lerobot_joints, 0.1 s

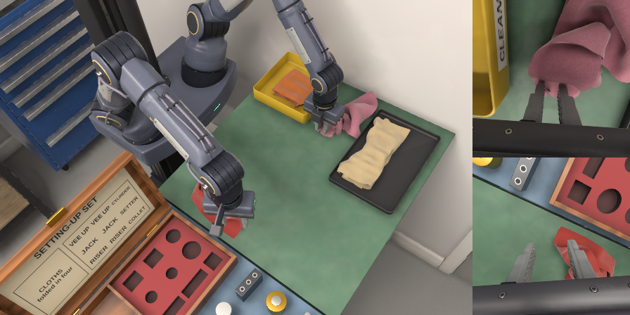R joints -20 37 -35 78 0 68 52, 538 -271 162, 0 0 -100, -87 -50 0, 42. L joints -16 46 -18 94 -11 43 101, 507 180 15, 0 0 -100, 100 0 0, 17. Torso joints 525. Camera 889 -548 1091, -41 38 -83, 78 62 -10
{"right_j1.pos": -20.0, "right_j2.pos": 36.6, "right_j3.pos": -34.5, "right_j4.pos": 77.7, "right_j5.pos": -0.1, "right_j6.pos": 67.6, "right_j7.pos": 51.6, "right_grip.pos": 38, "left_j1.pos": -15.5, "left_j2.pos": 46.3, "left_j3.pos": -17.7, "left_j4.pos": 93.7, "left_j5.pos": -11.1, "left_j6.pos": 42.7, "left_j7.pos": 101.4, "left_grip.pos": 15, "t1.pos": 525.0}

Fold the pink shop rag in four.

{"right_j1.pos": -20.0, "right_j2.pos": 36.7, "right_j3.pos": -34.5, "right_j4.pos": 77.7, "right_j5.pos": -0.1, "right_j6.pos": 67.7, "right_j7.pos": 51.6, "right_grip.pos": 38, "left_j1.pos": -15.3, "left_j2.pos": 46.7, "left_j3.pos": -17.6, "left_j4.pos": 93.6, "left_j5.pos": -11.0, "left_j6.pos": 42.9, "left_j7.pos": 101.2, "left_grip.pos": 15, "t1.pos": 524.8}
